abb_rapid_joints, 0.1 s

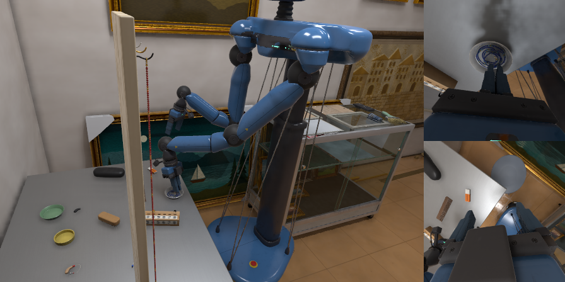R joints 26 -6 132 0 -112 27, 381 -362 200, 23 -10 -97, -78 -61 -12, 94. L joints -37 33 47 -8 -97 154, 475 -47 38, -14 28 -95, -90 -44 0, 7. Torso joints 700. Camera 862 958 823, -44 -79 -44, -89 46 6
T_ROB_R: MoveAbsJ [26.2,-5.8,131.9,0.4,-111.6,26.7], vmax, fine, tool0;
T_ROB_R: g_MoveTo 94.0;
T_ROB_L: MoveAbsJ [-37.4,33.1,47.2,-8.1,-96.8,153.6], vmax, fine, tool0;
T_ROB_L: g_MoveTo 7.2;
Set_torso [699.7];

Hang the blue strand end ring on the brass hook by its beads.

T_ROB_L: MoveAbsJ [-37.1,33.1,45.9,-7.7,-94.9,153.8], vmax, fine, tool0;
T_ROB_L: g_MoveTo 8.6;
